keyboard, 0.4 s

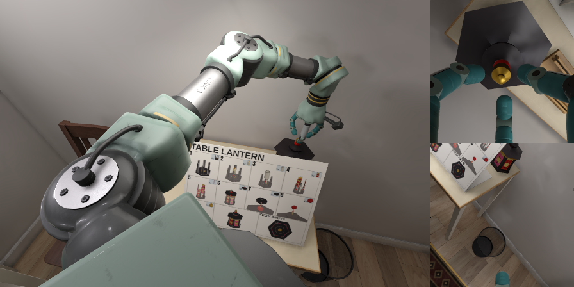R 439 299 -70, -21 52 83, 97 -2 26, 142, tips 0 -82 147, 71 41 147, -71 41 147. L 309 503 505, 1 100 1, -43 1 -90, 35, tips 0 25 146, 23 -16 146, -22 -10 146. Base. Head 52 47. Camera 716, 0 73 68, 100 0 0

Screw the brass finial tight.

L> a5 r49 i10 l9 z44 thumb 0 14 0 index 10 -5 0 middle -10 -7 0
